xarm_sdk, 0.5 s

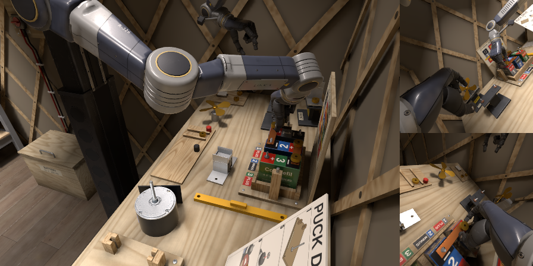R 521 67 134, -1 0 -100, -31 95 0, 16, tips 15 25 124, 15 68 125, 6 44 74, -10 40 66, -21 39 59. L 364 346 260, 48 -21 -85, -78 35 -52, 31, tips 15 -15 125, 15 -78 125, 6 -43 74, -10 -41 66, -22 -39 59. Base. Camera 579 -625 574, -34 75 -57, 92 38 -5
right.set_servo_cartesian([520.8, 66.9, 134.4, 179.8, -0.5, -161.8])
right.set_gripper_position(140)
right.move_thumb(14.8, 25.2, 124.1)
right.move_index(15.2, 68.4, 125.5)
right.move_middle(6.0, 43.7, 73.6)
right.move_ring(-10.3, 40.3, 66.0)
right.move_little(-21.4, 38.8, 59.4)
left.set_servo_cartesian([363.8, 346.5, 259.9, -148.6, 0.1, -113.8])
left.set_gripper_position(271)
left.move_thumb(15.2, -15.1, 124.6)
left.move_index(15.0, -78.2, 125.5)
left.move_middle(6.1, -43.3, 74.2)
left.move_ring(-9.8, -40.6, 65.6)
left.move_little(-21.6, -38.7, 59.4)
base.move(0.0, 0.0, 0.0)

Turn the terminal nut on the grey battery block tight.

right.set_servo_cartesian([519.8, 68.1, 134.5, 179.8, -0.5, -162.4])
right.set_gripper_position(81)
right.move_thumb(14.8, 29.2, 124.1)
right.move_index(15.2, 63.4, 125.5)
right.move_middle(5.8, 44.0, 73.7)
right.move_ring(-10.4, 40.0, 65.7)
right.move_little(-21.1, 38.8, 59.5)
left.set_servo_cartesian([363.8, 346.1, 260.1, -148.5, 0.1, -113.8])
left.set_gripper_position(269)
left.move_thumb(15.1, -14.6, 124.6)
left.move_index(15.0, -78.0, 125.5)
left.move_middle(6.1, -43.8, 73.6)
left.move_ring(-9.9, -40.7, 64.9)
left.move_little(-21.3, -38.8, 58.6)
base.move(-0.1, -0.2, 0.0)
